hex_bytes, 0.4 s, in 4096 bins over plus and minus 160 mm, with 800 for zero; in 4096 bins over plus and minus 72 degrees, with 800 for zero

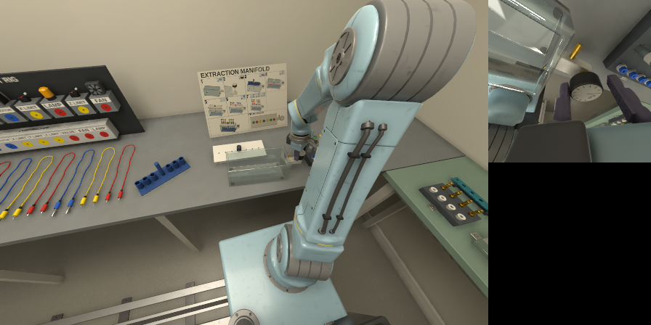R 205 500 420, 13 99 -10, 63 0 77, 52. Base. Head -15 52. Camera 608, 0 79 62, 100 0 0

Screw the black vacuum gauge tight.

7798148127A586B50C47F800800800800800
